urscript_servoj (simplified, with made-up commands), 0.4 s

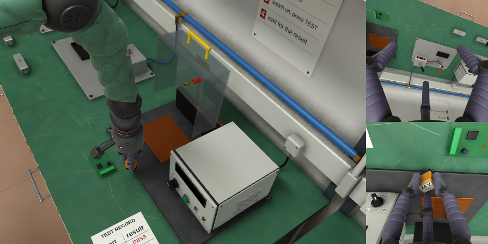R joints 45 48 23 83 -51 18 13, 394 -478 59, 0 0 -100, 17 99 0, 26. L joints -30 49 -6 74 -18 74 37, 574 -78 528, 0 0 -100, 0 100 0, 102. Torso joints 468. Camera -152 -700 861, 67 10 -73, 19 -98 5
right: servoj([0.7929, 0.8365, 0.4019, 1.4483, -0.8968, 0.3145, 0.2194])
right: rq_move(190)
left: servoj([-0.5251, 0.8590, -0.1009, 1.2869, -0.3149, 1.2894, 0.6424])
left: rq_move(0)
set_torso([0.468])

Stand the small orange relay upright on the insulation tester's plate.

right: servoj([0.7107, 1.1271, 0.1297, 1.1541, -0.5189, 0.5521, -0.1791])
right: rq_move(204)
left: servoj([-0.5253, 0.8569, -0.1005, 1.2893, -0.3146, 1.2895, 0.6427])
